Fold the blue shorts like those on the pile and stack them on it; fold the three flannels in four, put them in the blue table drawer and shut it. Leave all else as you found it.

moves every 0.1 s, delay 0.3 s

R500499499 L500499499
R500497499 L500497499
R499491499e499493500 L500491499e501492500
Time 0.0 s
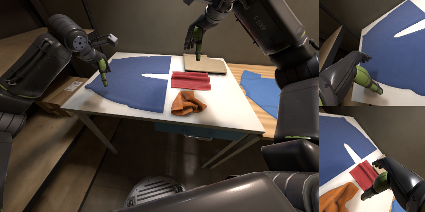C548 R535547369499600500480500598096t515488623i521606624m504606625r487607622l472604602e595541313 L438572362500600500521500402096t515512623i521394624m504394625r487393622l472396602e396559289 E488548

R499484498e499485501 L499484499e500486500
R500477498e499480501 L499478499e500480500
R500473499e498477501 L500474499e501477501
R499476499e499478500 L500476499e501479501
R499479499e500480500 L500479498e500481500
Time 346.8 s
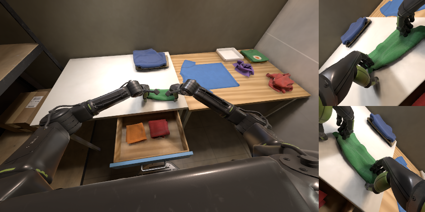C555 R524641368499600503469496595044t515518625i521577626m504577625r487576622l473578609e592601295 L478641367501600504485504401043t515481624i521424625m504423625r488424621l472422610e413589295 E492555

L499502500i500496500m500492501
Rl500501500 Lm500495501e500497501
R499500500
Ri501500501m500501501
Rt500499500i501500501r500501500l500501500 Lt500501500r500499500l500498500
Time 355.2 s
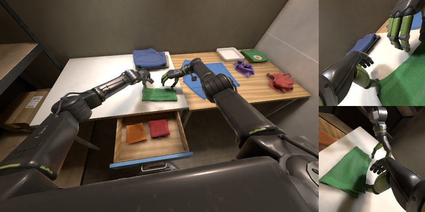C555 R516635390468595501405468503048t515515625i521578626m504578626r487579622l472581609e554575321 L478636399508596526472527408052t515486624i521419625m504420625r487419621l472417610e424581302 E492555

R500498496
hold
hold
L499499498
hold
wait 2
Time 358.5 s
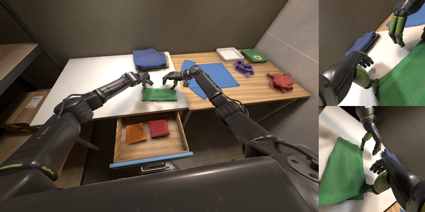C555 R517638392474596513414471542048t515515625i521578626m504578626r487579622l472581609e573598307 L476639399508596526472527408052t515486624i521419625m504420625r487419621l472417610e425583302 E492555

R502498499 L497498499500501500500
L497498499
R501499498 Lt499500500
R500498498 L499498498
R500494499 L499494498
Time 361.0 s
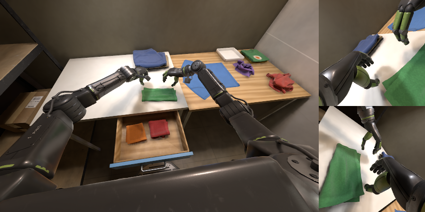C555 R517630391474596513414471542048t515515625i521578626m504578626r487579622l472581609e576596307 L474630399508596526471527408052t515487624i521419625m504420625r487419621l472417610e419579301 E492555

R499507503500500501500 L496507489
R499507503 L497506489499500500500
R500507502501501501500 L497507491
R500507501 L498507493
R500508500 L499507495
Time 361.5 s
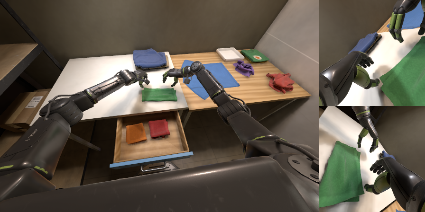C555 R517633393474596513414471542048t515515625i521578626m504578626r487579622l472581609e574596308 L472633394508596526471527408052t515487624i521419625m504420625r487419621l472417610e416582299 E492555

R500506499 L500506497
R500505499500500500500 L500505499
R500504499 L500504499
R500503499 L500503499
R499502498 L500502499
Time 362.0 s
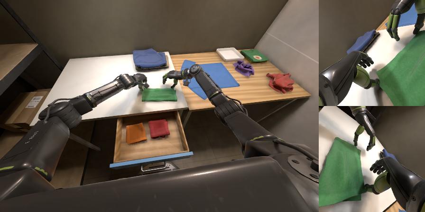C555 R517638394473595514415469542048t515515625i521578626m504578626r487579622l472581609e572597308 L471638391508597525471526408052t515487624i521419625m504420625r487419621l472417610e414584297 E492555

hold
Rt500499500
R500501498 L499501501
R501501497 L499501503
R502501497 L499500504e504496504
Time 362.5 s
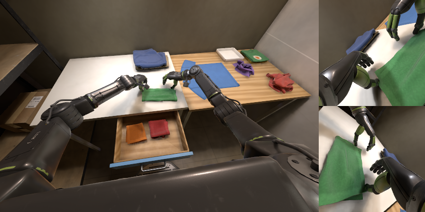C555 R517639394473595514415469542047t515516625i521578626m504578626r487579622l472581609e571598308 L472640392508597525471526408052t515486624i521419625m504420625r487419621l472417610e415585298 E492555

R502501497t501498500 L499500504
R502501496t501497500 L499501504
R502500496 L499500504
R502500496t501496500 L499500504
R502501496t500496500 L499500505
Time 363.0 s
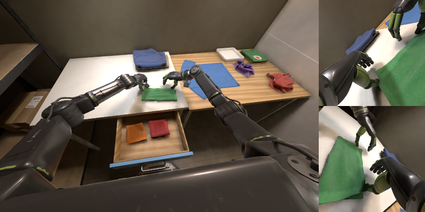C555 R517639394473595514415469542046t515517624i521578626m504578626r487579622l472581609e572598307 L472639394508597524471526408052t515487624i521419625m504420625r487419621l472417610e417584299 E492555

R502500496 L499500504t499500500
R502500497 L498500504
R502500497t500496501 L499500504
R502500496t500495501 L499500504
R502500496 L499500504
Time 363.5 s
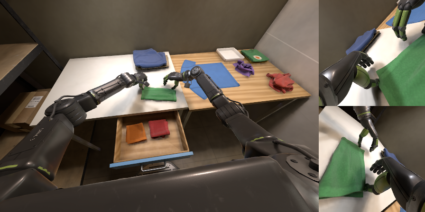C555 R518639392473595514415469542047t515516624i521578626m504578626r487579622l472581609e574599306 L471639396508597524471526408052t515487624i521419625m504420625r487419621l472417610e419583300 E492555

R503501497 L498500504
Rt500495500 Lt498500500
R501500498t500494500
R501496498 L499495499
R500491498 L499490499
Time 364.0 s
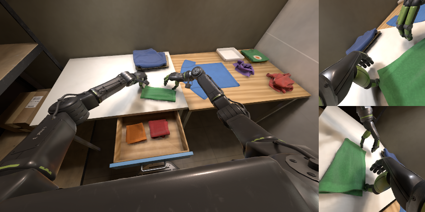C555 R519639391473595514415469542046t515517625i521578626m504578626r487579622l472581609e575599305 L471639399508597524471526408052t516487624i521419625m504420625r487419621l472417610e422582301 E492555

R499486497 L498486499t498500500
R497484496t500501500 L498484498t501500500
R497484495t500504500 L497484497t501500500
R497485496 L497486498
R498490497 L498491499
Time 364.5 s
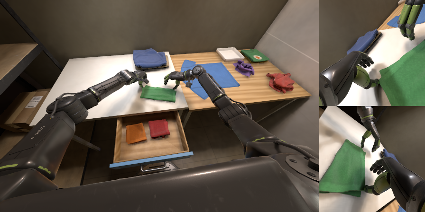C555 R519636391473595514415470542052t515511625i521578626m504578626r487579622l472581609e577599305 L471636399508597525471526408052t514487624i521419625m504420625r487419621l472417610e420581301 E492555

L499496499
hold
hold
R499500499 L503500501
R500502500 L507501503
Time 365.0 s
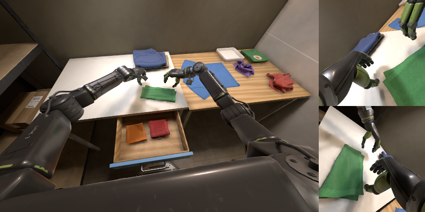C555 R519631389473595514415469542048t515515625i521578626m504578626r487579622l472581609e578598305 L470631399508597525471526408052t515487624i521419625m504420625r487419621l472417610e418579301 E492555

R500504501 L510503505
R501504501 L512505507
R501505500 L512506507
R500506500 L512506507
R500506500 L509506505
